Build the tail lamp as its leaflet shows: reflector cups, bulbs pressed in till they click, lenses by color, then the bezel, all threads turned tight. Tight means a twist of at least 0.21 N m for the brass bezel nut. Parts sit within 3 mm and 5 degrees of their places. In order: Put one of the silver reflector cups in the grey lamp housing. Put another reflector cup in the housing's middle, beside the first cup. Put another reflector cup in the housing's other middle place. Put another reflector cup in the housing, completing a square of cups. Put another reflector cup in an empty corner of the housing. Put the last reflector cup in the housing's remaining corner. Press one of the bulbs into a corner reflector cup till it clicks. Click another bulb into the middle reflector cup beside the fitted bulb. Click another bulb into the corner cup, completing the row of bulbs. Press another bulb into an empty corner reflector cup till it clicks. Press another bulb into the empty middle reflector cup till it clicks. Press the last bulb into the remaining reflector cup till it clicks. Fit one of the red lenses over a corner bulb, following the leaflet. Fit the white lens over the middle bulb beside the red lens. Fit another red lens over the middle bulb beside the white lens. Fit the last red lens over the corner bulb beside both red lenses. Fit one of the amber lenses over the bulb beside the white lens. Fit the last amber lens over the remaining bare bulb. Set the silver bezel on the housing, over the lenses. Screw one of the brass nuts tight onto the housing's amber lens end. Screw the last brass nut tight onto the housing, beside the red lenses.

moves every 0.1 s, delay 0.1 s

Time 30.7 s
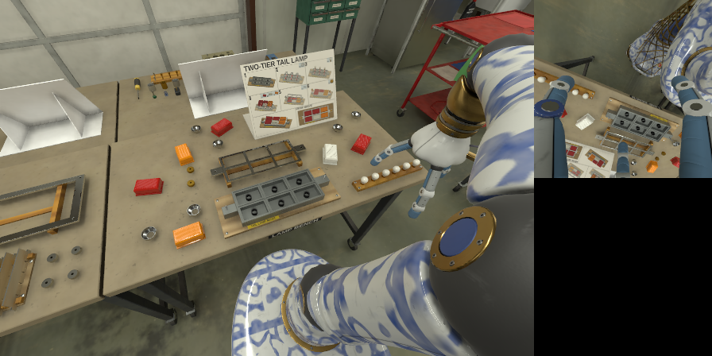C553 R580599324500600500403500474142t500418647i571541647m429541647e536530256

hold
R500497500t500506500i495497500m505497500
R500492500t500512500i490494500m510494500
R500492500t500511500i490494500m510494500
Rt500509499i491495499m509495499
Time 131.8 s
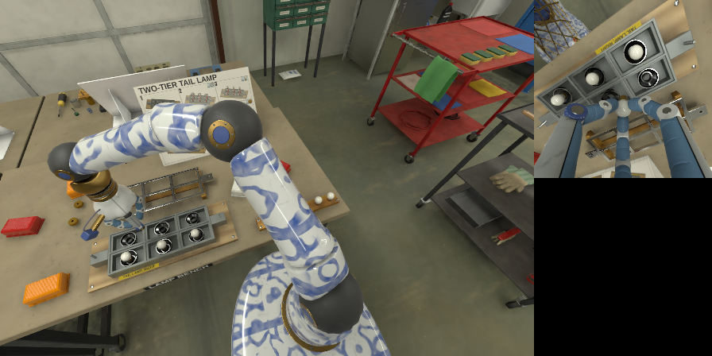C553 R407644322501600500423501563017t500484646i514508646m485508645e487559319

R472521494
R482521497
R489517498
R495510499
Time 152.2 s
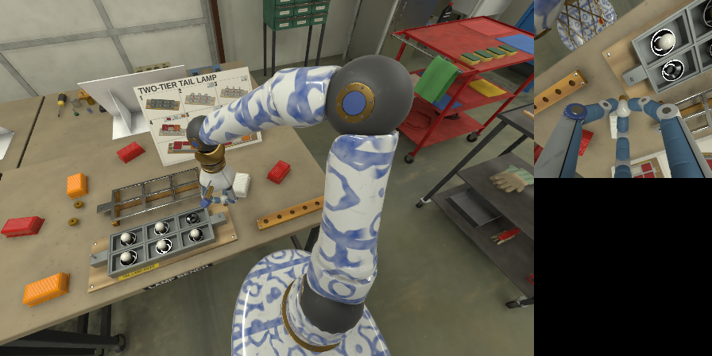C553 R466643342501600500422501563017t500484645i514508646m485508645e529540311

R452511491e467517520
R466516494e473516516
R476520496
R485520497
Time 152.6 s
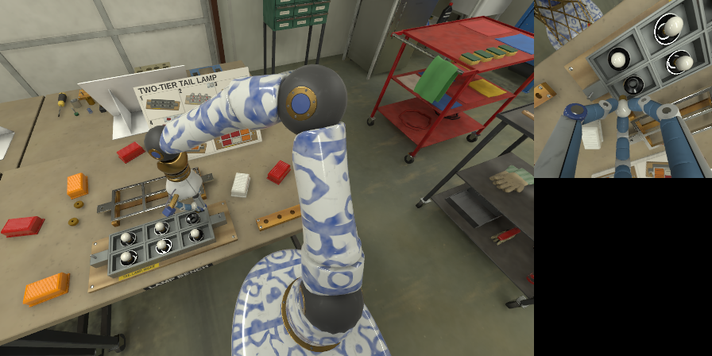C553 R446647338501600500422501563017t500484645i514508646m485508645e515547320

R491516498
R496509499
hold
R500500500
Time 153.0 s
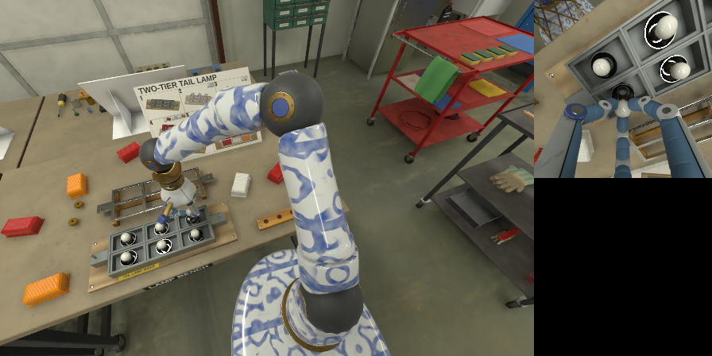C553 R441654337500600500422500563017t500484645i514508646m485508645e510551323

R500500500
hold
R500501499
R500501498
R500502498
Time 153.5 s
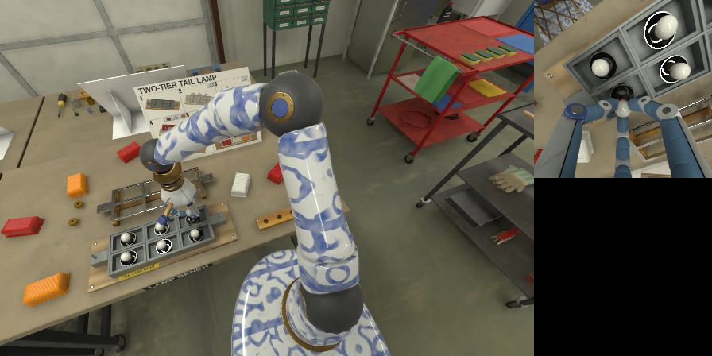C553 R441654337500600500422500563017t500484645i514508646m485508645e510551323

R500504499
R500505500
R500505500
R501505500500501500500
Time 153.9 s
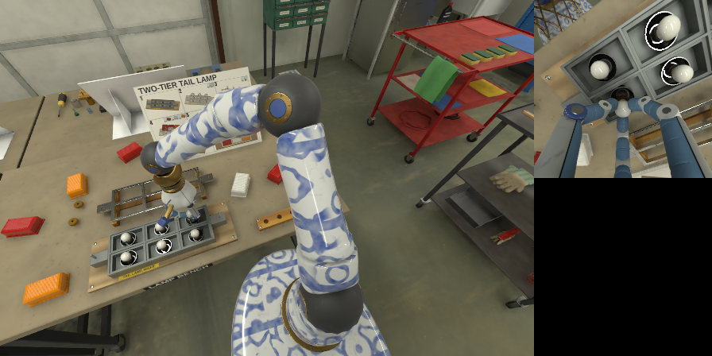C553 R441656337500600500422500563017t500484645i514508646m485508645e509551323

R500505501i480490488m520490488
R500505501
R500505500
R500505500
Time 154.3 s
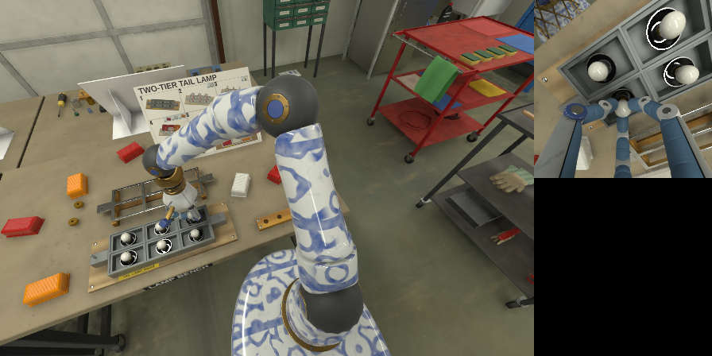C553 R441658337500600500423500563017t500484645i514508646m485508645e509552324

R500505500
R500505501
R500506501
R500507501
hold
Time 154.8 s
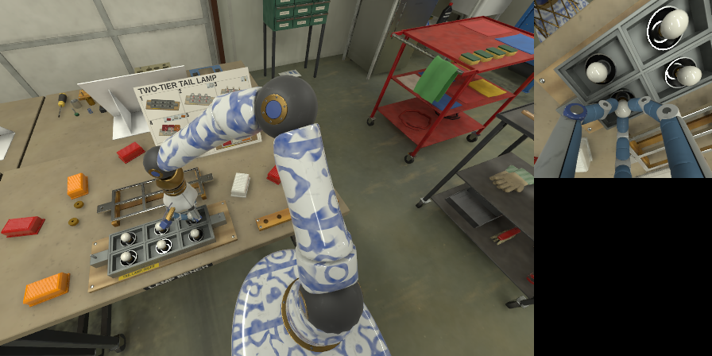C553 R441659337500600500423500563017t500484645i514508645m485508645e508552325

R500507501
Ri481489489m519490489
R499500501
R500500501
hold
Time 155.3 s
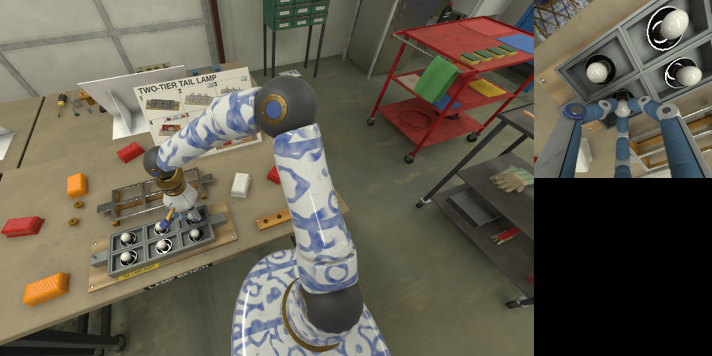C553 R441659337500600500423500563017t500483645i514508645m485508645e508552325

hold
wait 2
R500500501500499500500t500514493i483491490m517491490
Rt500506497i492496496m508496496
R500498501t500499500i500500501m500500501
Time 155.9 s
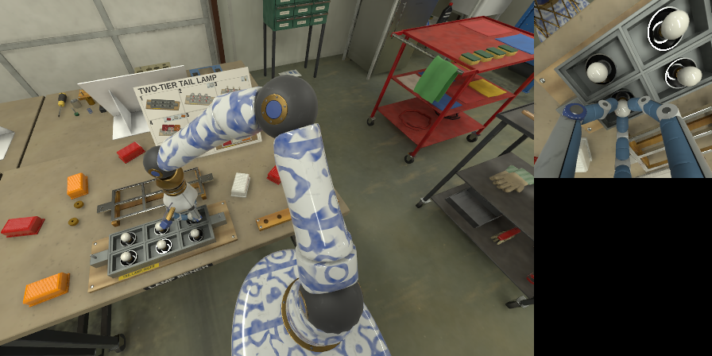C553 R441659337500600500422500563017t500483645i514508645m485508645e508552325

R500494501i501500500m500501500
R502480502i501500500m499501500
R506468505t500499500i501501499m499501499
R523469516500499500500t500494500i505504500m495503500
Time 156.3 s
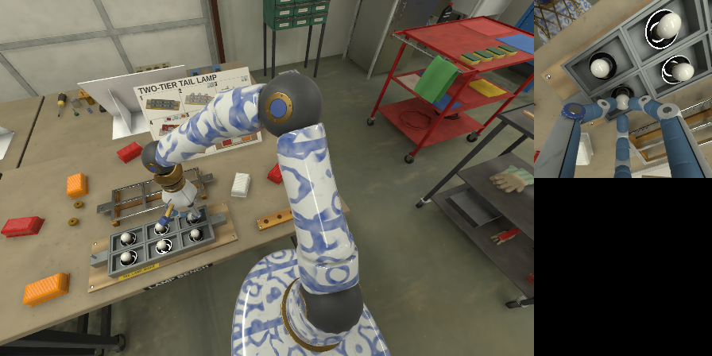C553 R441653337500600500422500563020t500482646i516508646m484508646e510551323

R540478530t500488501i510507501m490506501
R551489540499498500500t500484501i515509501m486509501e538493499
R554496542t500482501i517510501m483510501e538498503
R555500542500498499500t500481500i517510500m483510500e535501503
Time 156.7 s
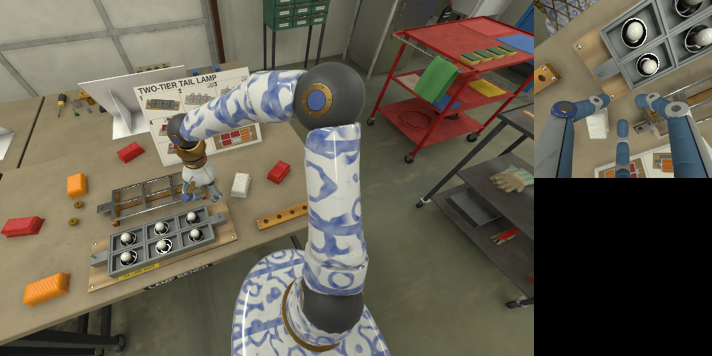C553 R458646350499600500421499561047t500467647i527516647m473515646e522545320

R554500541501498499500t500486500i513508500m486508500e531502502
R555500542500498499500
R554500542500498499500
R552501541501498499500i502501500
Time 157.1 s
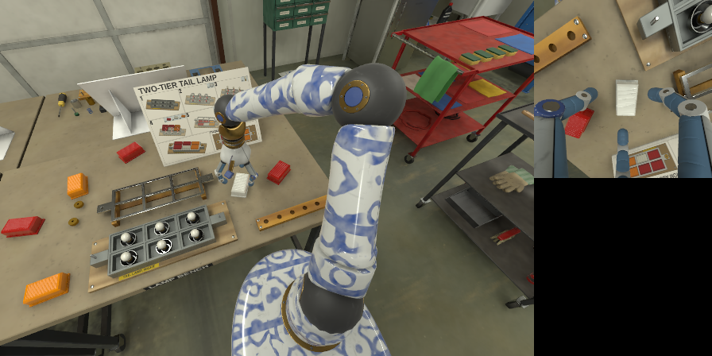C553 R481646368499600499419500559081t500451647i542524647m458524647e536546321

R551503539501498499500t500499500
R547507535500498500500e524514510
R540511531e521516512
R529518523501499499500e514516512
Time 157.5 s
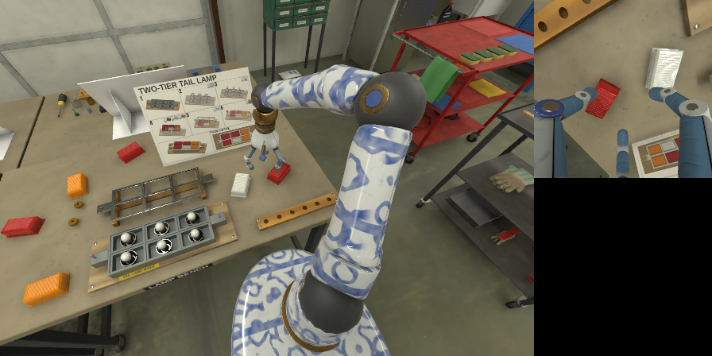C553 R502648383499600499417500556084t500450647i543525647m457525647e547551324

R520523516501499499500
R513522510
R508518506
R504510503
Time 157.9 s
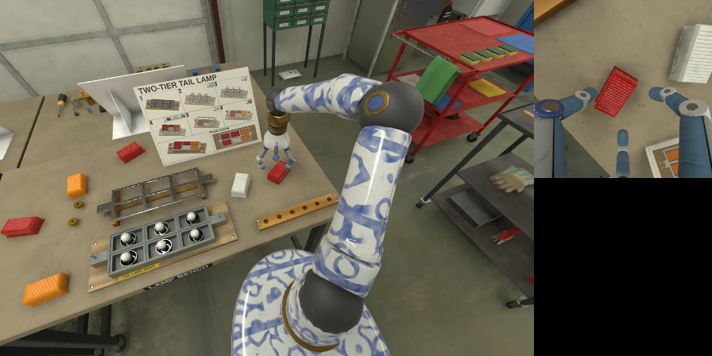C553 R510656389500600499417500555084t500450647i543525647m457525647e552557329

hold
hold
hold
R501511502
R502522504500501500500
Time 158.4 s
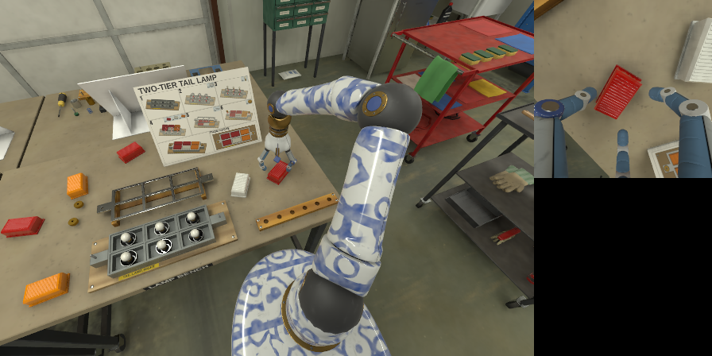C553 R511658390500600500417500555084t500450647i543525647m457525647e552558330

R501523503
R500517501
R500509499
R500503500
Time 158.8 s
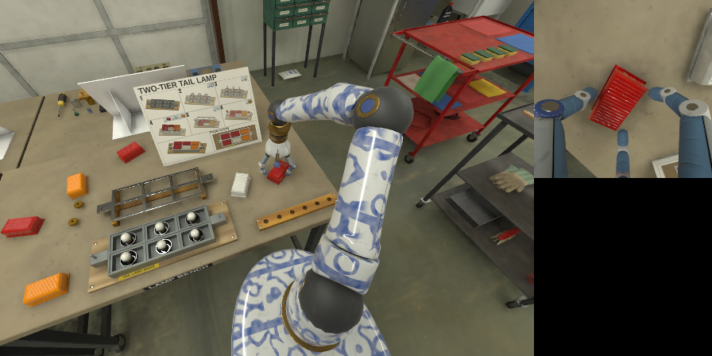C553 R511666391500600500417500556084t500450647i543525647m457525647e552562334

R500500500
Rt500503500i498499500m503499500
Rt500508500i493496500m507496500
Rt500512500i490494500m511494500
Rt500512500i490494500m510494500
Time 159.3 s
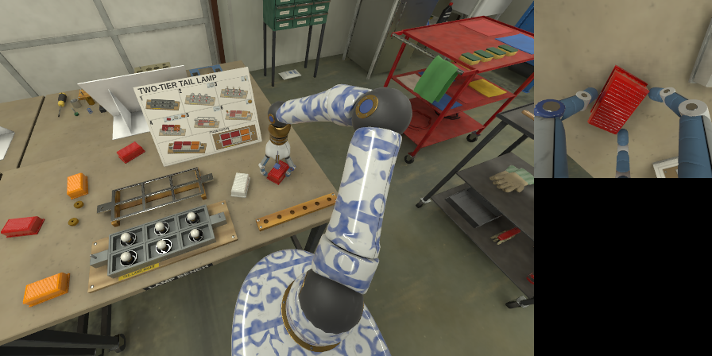C553 R511667391500600500417500556078t500453647i541524647m459524647e552563334

Rt500501500i499499500m501500500
Rt500503499i497497499m502497499
Rt500507498i493494498m506494498
Rt500508498m507494498
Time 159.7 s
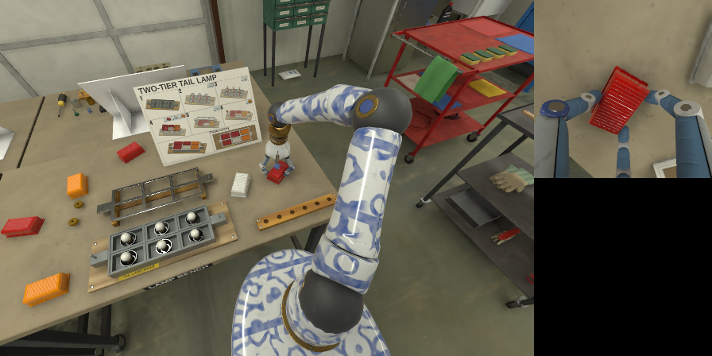C553 R511667391500600500417500556066t500458647i535521647m465521646e552563334

Rt500511498i492493498m509493498
Rm506493499
Ri496493499m504493499
Rt500510498
hold
R500498500
R500488500i497492498m503492499
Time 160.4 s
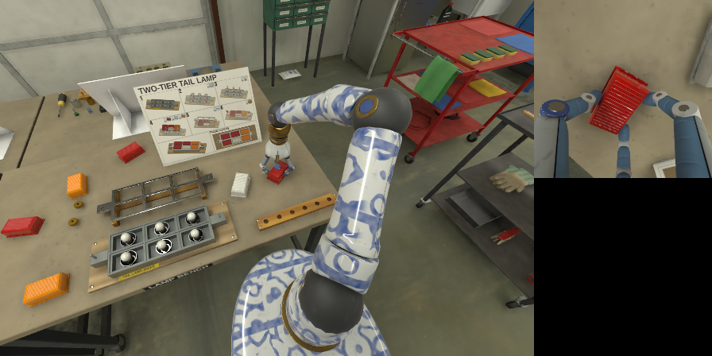C553 R511667391500600500417500556061t500459647i531520646m469520646e552563334

R500476500
R499460499500501500500
R496450496e499480482
R482451486499503500500e493478481
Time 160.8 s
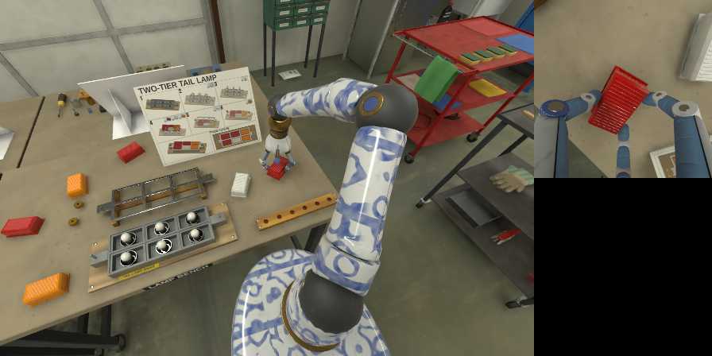C553 R511658391500600500418500557061t500458647i531519646m468519646e551558330

R467460475499505500500i498493499m502492499e485478482
R454476466499506500500
R448489461498507500500
R446497459498508500500
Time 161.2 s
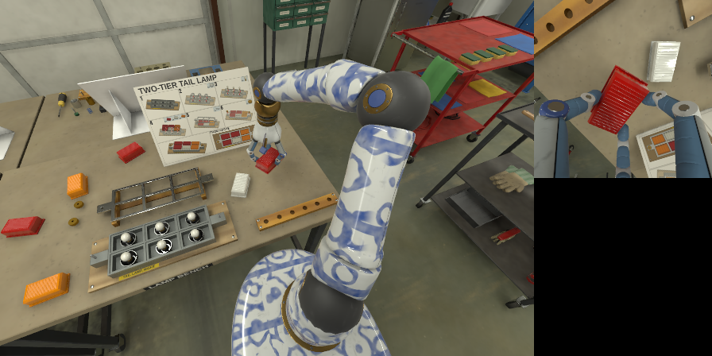C553 R499641382500600500421500561061t500458647i531519646m468519646e546549322

R447499459498508500500
R447499459498509501500e474495497
R446500460498509501500e474498499
R446500460498509501500e472499499
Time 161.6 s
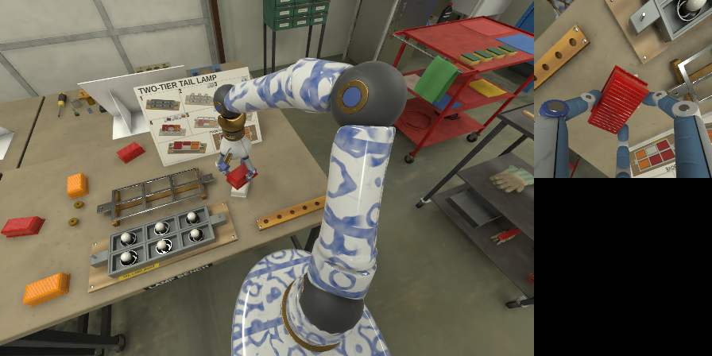C553 R476640365500600498429501571061t500458647i531519646m468519646e534545319

R446500459498509501500e469500499
R447499459498509500500e469502499
R447500459498510500500e467504500
R446500459498510501500e465506500
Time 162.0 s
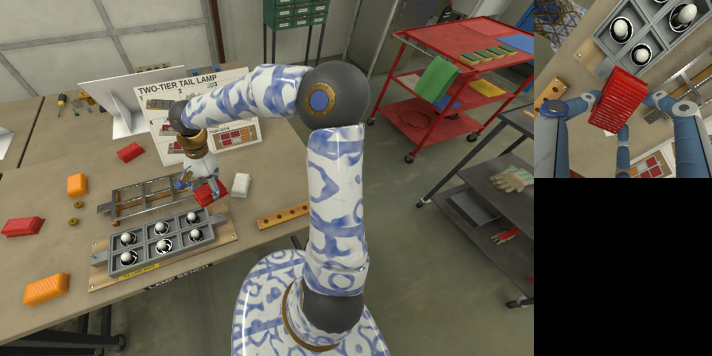C553 R454640348500600496439503579061t500458647i531519646m468519646e521545319

R446499460498509501500e464508499
R447499460499508501500e462510498
R447499460499508500500
R450500462499508500500
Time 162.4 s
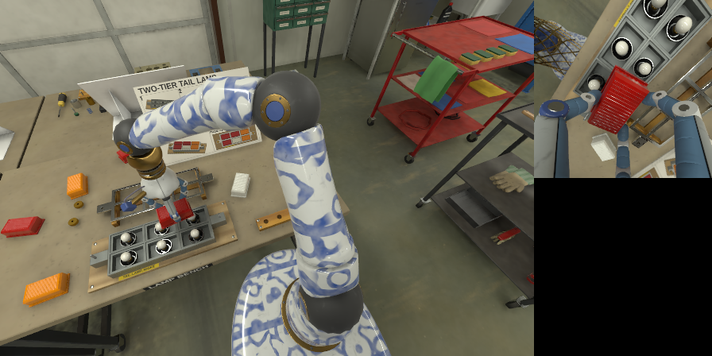C553 R431640331499600494451505587061t500458647i531519646m468519646e505548318

R452501463499507501500
R456503467499505501500
R463506472499504501500i499492499
R471511479499504501500
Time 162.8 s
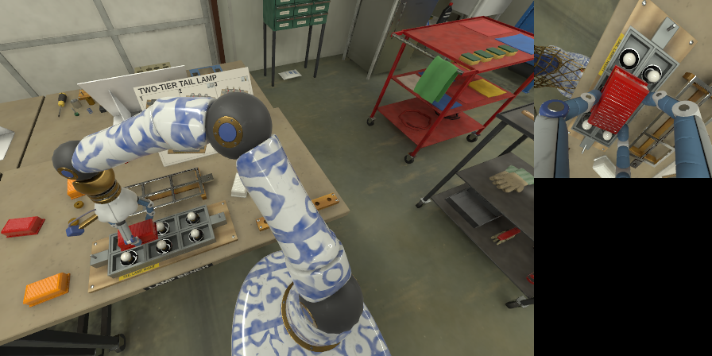C553 R411641316499600493460507591061t500458647i531519646m468519646e489554315

R479515485
R487516490500501501500
R492514494500501501500e492510502
R496508498
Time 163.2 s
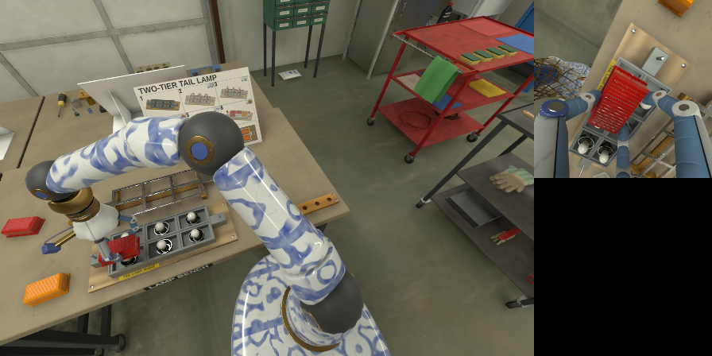C553 R401647309499600492463507593061t500458647i532519646m468519646e480560313

hold
hold
hold
R500505500
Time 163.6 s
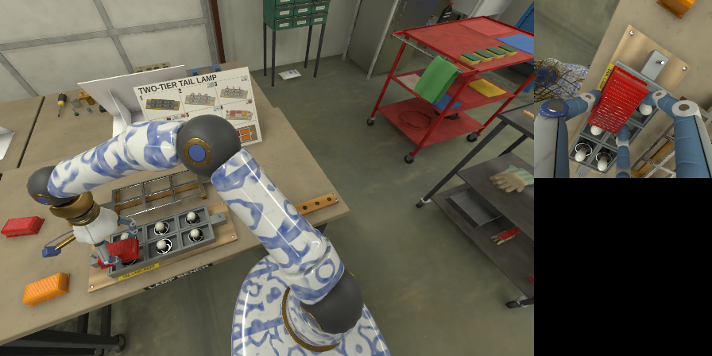C553 R400649308498600492464507593061t500458647i532519646m468519646e479562313

R500512500500500499500
R499515500
R499514500
R500511500
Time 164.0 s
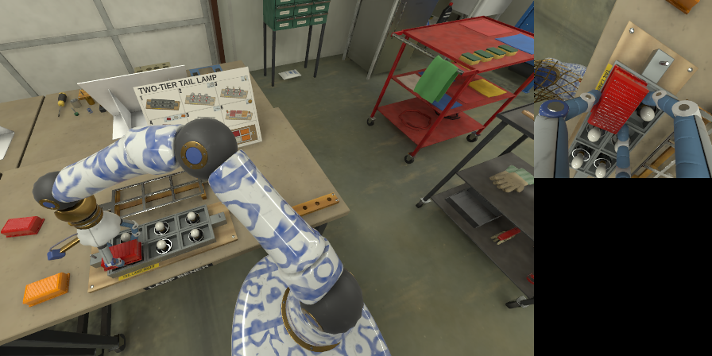C553 R400654308499600492464507593061t500458647i532519646m468519646e477563314

R501508501
R502504502
R503502503t500509498i499495499m502495499
Rt500503500i500498500m501498500
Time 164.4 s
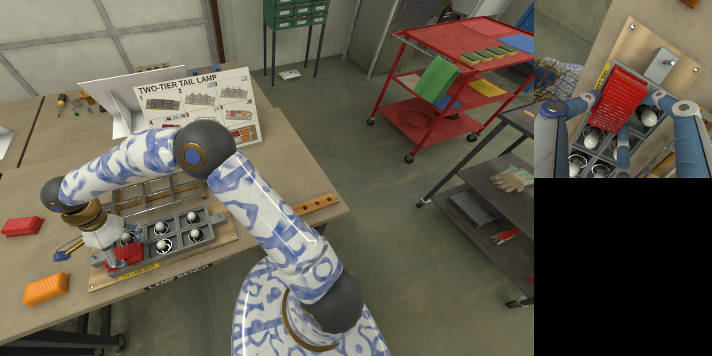C553 R400657308499600492464507593061t500457647i532519646m468519646e476565314

Rt500499500i501500500m499500500
Rt500499500i501501500m498501500
Rt500499500i502501500m497501500
Rt500498500i503501500m497501500
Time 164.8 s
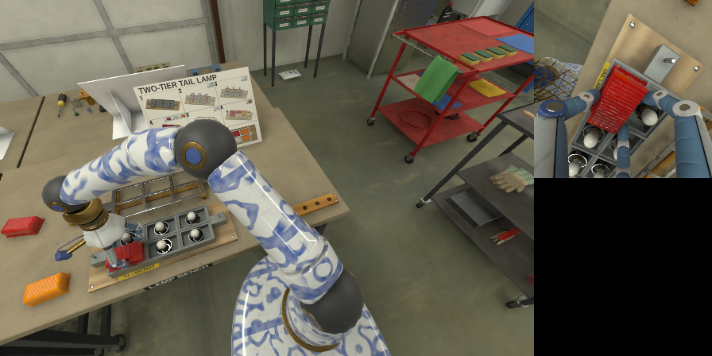C553 R400657309499600492464507593065t500455647i533520646m468520646e477565315

R500499500t500497500i503501500m497501500
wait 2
Rt500501500i503502500m497502500
Rt500503499m497502500
hold
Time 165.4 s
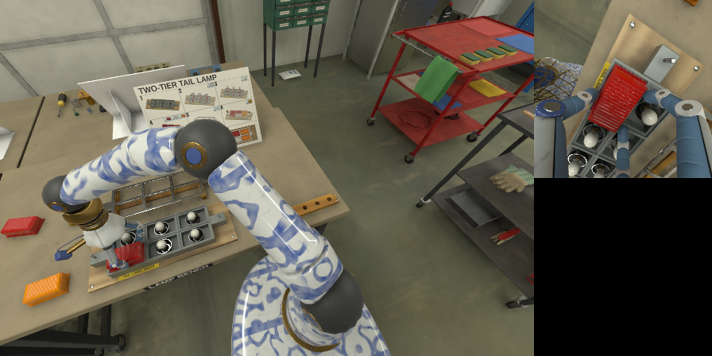C553 R400657309499600492464507593072t500453647i537521646m464521646e477565315

Rt500502500
R500499500
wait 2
R500500500
R501492501t500496500i505503501m495503501
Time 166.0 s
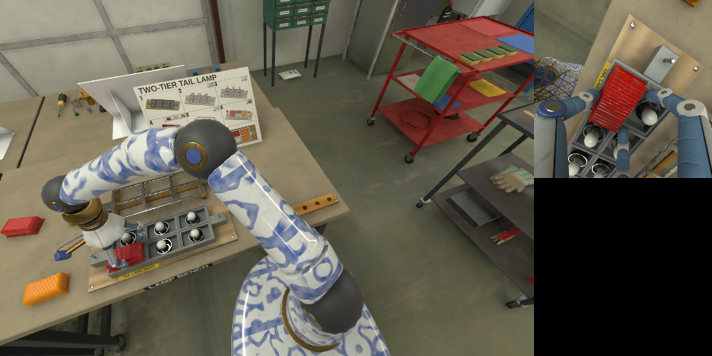C553 R400657309499600492464507593073t500454647i538522646m462522646e477564315

R503476502t500495500
R513469511500496500500i504502500m496502500
R530476526501490500500
R543486539501485501500e540482517
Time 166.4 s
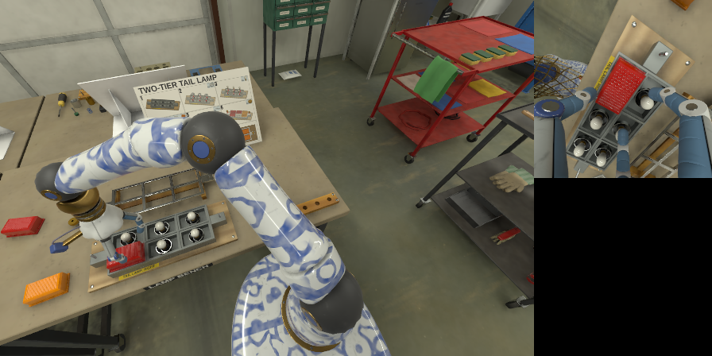C553 R404648312499600492460507592083t500450647i543525647m458525647e480561314

R549493543501482501500e543485519
R550498544502480501500e542489517
R550500544502478500500e541491515
R550500544502477500500
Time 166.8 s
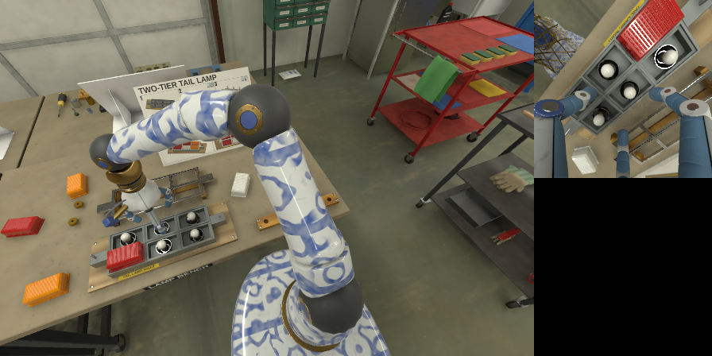C553 R424645330498600495437503578084t500450647i543525646m457525647e498553321

R550500545502476500500
R550500545502476500500
R549500544502477500500e538501510
R549501543502478500500e537504510
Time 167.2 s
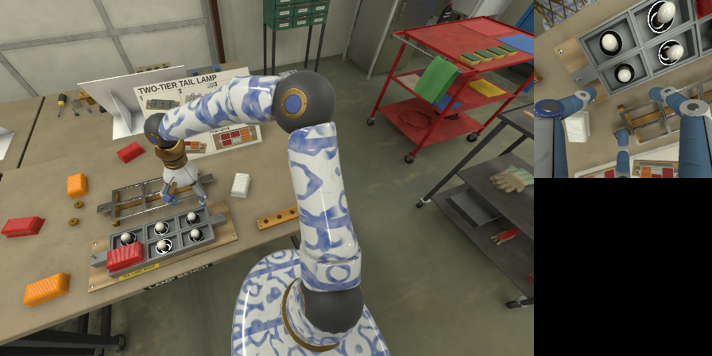C553 R445645348499600497415501552084t500450647i543525646m457525647e515551325

R548502542502479499500e534505509
R544505539502482499500e529506508
R538509534502485499500e525508509
R530515527501489499500e518510509
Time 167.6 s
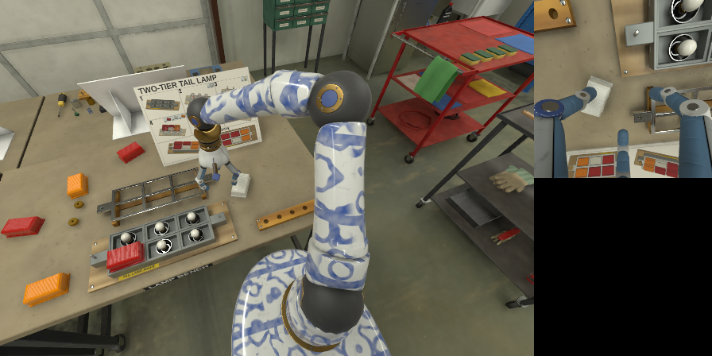C553 R465647365499600499403500526084t500450647i543525646m457525647e530553329

R521521519501491499500e511512510
R514522513501494500500
R509520508501497500500
R506513504
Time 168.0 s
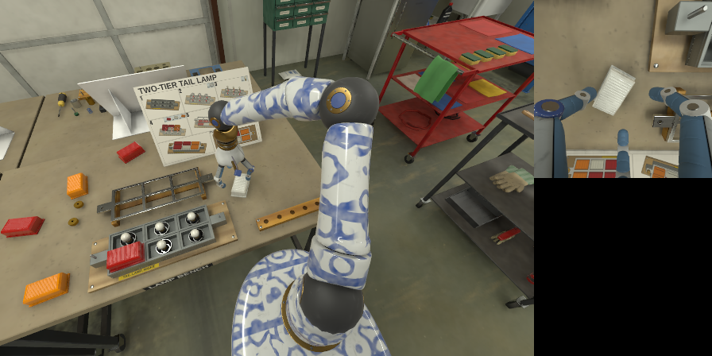C553 R473655373500600500401500514084t500450647i543525646m457525647e536558333

R502506501
R501501501500500500500
hold
hold
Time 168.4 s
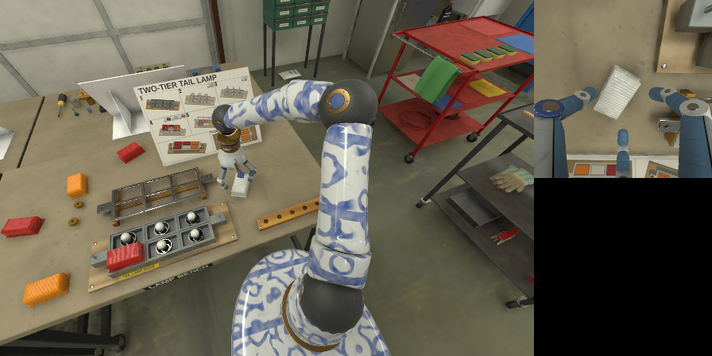C553 R474658373500600500401500514084t500450647i543525646m457525647e536559335

R501510502
R501521503500499500500
R501522503
R500517501
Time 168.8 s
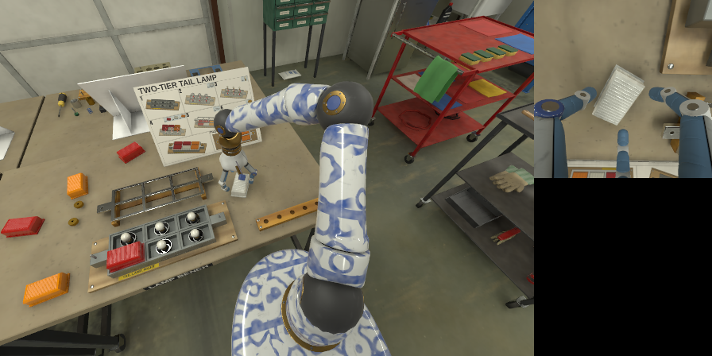C553 R474663374500600499401500513084t500450647i543525646m457525647e535561336

R500509500
hold
hold
Rt500503500i498499500m502498500
Rt500508500i493496500m507496500
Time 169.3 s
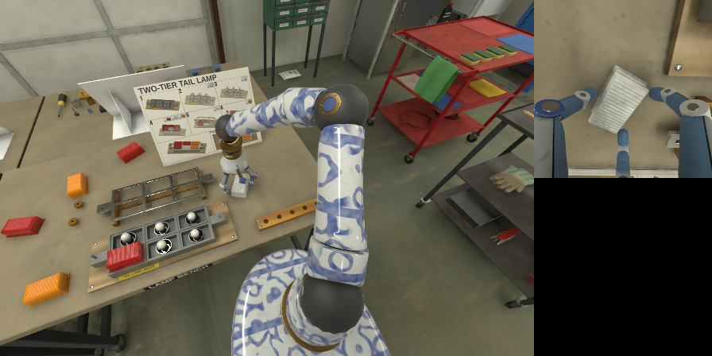C553 R474667374500600500401500513084t500450647i543525646m457525647e535563338

Rt500512500i490494500m510494500
Rt500512500i490494500m510494500
Rt500501500i499500500m501500500
Rt500503499i497497499m503497499
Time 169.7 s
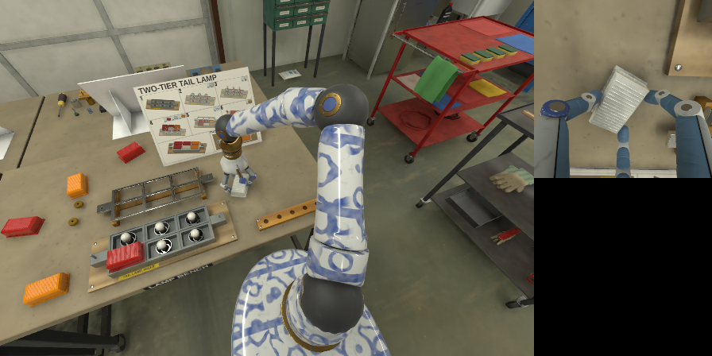C553 R474666374500600500401500513067t500458647i535521647m465521647e535563338

Rt500507498i494494498m507494498
Rt500508498i493494498
Rt500511498i492493498m508493498
hold
Rt500510498i496494499
Rm505492498
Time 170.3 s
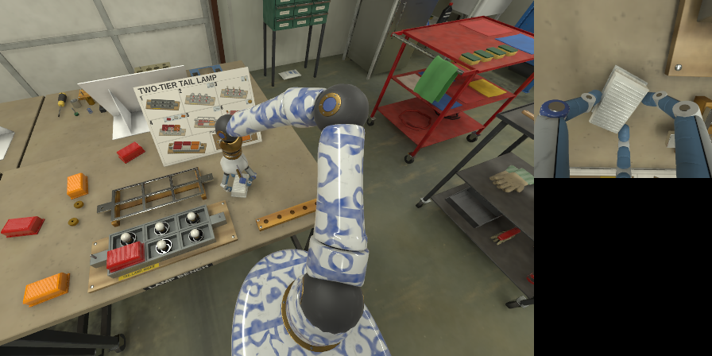C553 R474667374500600500401500513061t500458647i531520646m468520646e535563338

hold
R500498500
R500487500
R500473499i497493499m504492499
R499457497500502500500e505482485
R494447493500505500500e503478481
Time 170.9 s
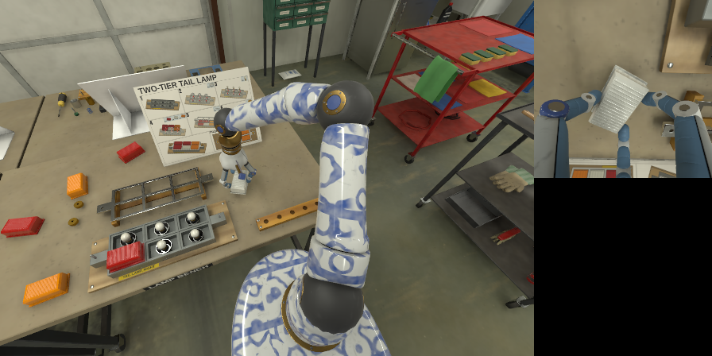C553 R474659374500600500401500513061t500458647i531519646m468520646e535561336

R480451478499512500500i498493499m503491498e492477479
R466463462498520500500
R456480451497526500500
R453492447497529500500
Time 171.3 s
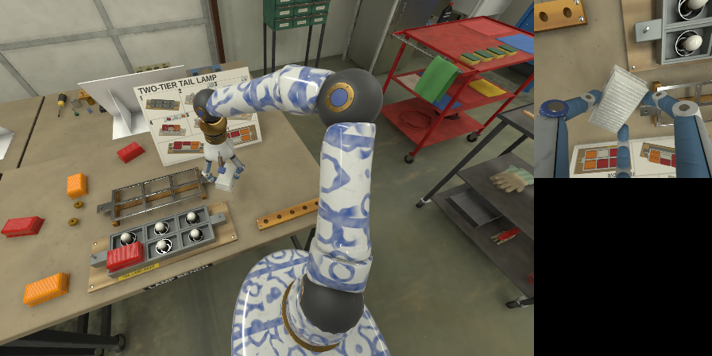C553 R465641364499600499406500534061t500458647i532519646m468519646e533551327

R452498445496531499500
R452499445496531499500e465495488
R452500446497530500500e466498489
R456501450497528500500e467499489
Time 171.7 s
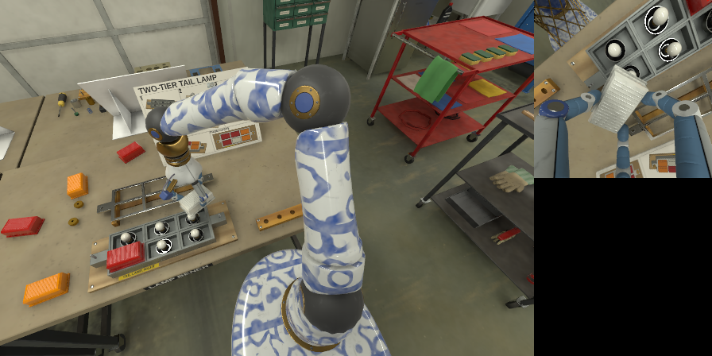C553 R445640341500600495429503571061t500458647i532519646m468519646e518547321

R459502453497525500500e468501490
R464505459498520500500e471504492
R472511468498515500500
R479515477499510500500
